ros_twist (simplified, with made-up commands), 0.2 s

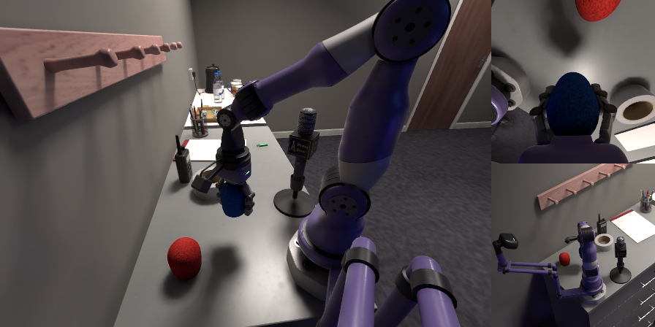R 207 5 104, -1 1 -100, 99 -12 -1, 59. Camera 37 318 430, 36 -78 -52, -91 -42 0

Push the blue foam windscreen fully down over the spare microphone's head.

twist: {linear: {x: -0.041, y: -0.117, z: 0.195}, angular: {x: 0.02, y: 0.01, z: -0.02}}
gripper: {position: 0.059}
